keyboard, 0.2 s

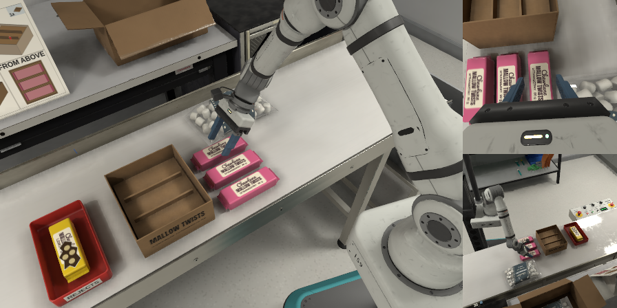R -71 732 677, -48 82 -31, -53 1 85, 66. Base. Camera 784, -4 75 66, 100 5 0

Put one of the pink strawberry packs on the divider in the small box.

> f10 s1
